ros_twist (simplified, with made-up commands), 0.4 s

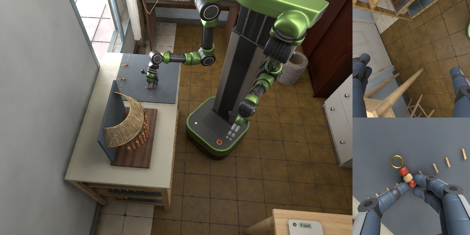R 402 -363 26, 0 0 -100, -96 -27 0, 6, tips 0 -12 144, 12 13 146, -12 9 145. L 300 252 22, 52 7 -85, -84 -11 -53, 126, tips 0 75 145, 12 -74 147, -12 -74 146. Base. Camera 1017 457 1340, -36 -35 -86, -70 72 0

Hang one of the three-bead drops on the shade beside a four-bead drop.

right_twist: {linear: {x: 0.000, y: 0.000, z: 0.058}, angular: {x: 0.00, y: 0.00, z: 0.00}}
right_gripper: {position: 0.000}
right_thumb: {thumb_x: 0.000, thumb_y: 0.000, thumb_z: 0.000}
right_index: {index_x: 0.000, index_y: 0.000, index_z: 0.000}
right_middle: {middle_x: 0.000, middle_y: 0.000, middle_z: 0.000}
left_twist: {linear: {x: 0.000, y: 0.000, z: 0.000}, angular: {x: 0.00, y: 0.00, z: 0.00}}
left_gripper: {position: 0.126}
left_thumb: {thumb_x: 0.000, thumb_y: 0.000, thumb_z: 0.000}
left_index: {index_x: 0.000, index_y: 0.000, index_z: 0.000}
left_middle: {middle_x: 0.000, middle_y: 0.000, middle_z: 0.000}
cmd_vel: {linear: {x: 0.000, y: 0.000}, angular: {z: 0.000}}
